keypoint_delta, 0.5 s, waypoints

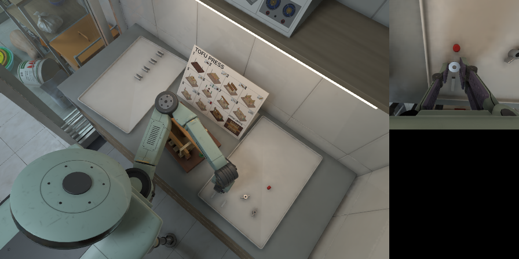R 125 1189 218, 0 100 0, 81 0 -59, 24. Base. Camera 1212, 1 92 39, 100 -1 0

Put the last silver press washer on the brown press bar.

R487431526504500496495499502 B500500500
